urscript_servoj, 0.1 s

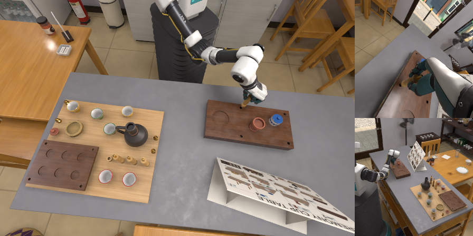R joints 50 -11 83 18 -103 -35, 608 -71 143, 0 0 -100, 64 77 0, 14, tips 16 32 124, 24 59 126, 7 61 125, -10 43 56, -22 42 51. Torso joints 348. Base. Camera 737 -580 791, -32 24 -91, 56 83 3
servoj([0.8810, -0.1888, 1.4401, 0.3168, -1.7960, -0.6150])
rq_move(219)
set_thumb([0.016, 0.032, 0.124])
set_index([0.024, 0.059, 0.126])
set_middle([0.007, 0.061, 0.125])
set_ring([-0.010, 0.043, 0.056])
set_little([-0.022, 0.042, 0.051])
set_torso([0.348])
set_base([0.000, 0.000, 0.0000])

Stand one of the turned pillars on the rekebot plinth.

servoj([0.8561, -0.1875, 1.4298, 0.3137, -1.7624, -0.6311])
rq_move(255)
set_thumb([0.018, 0.059, 0.113])
set_index([0.020, 0.042, 0.120])
set_middle([0.006, 0.047, 0.118])
set_ring([-0.010, 0.044, 0.056])
set_base([0.000, 0.000, 0.0001])
